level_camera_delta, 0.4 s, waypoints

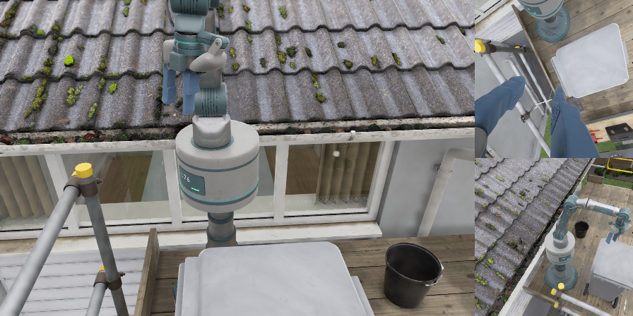R -123 357 812, -11 99 -2, 80 7 -60, 50. Camera 1775, 0 52 85, 100 1 0

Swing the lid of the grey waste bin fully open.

R556548478492479524480
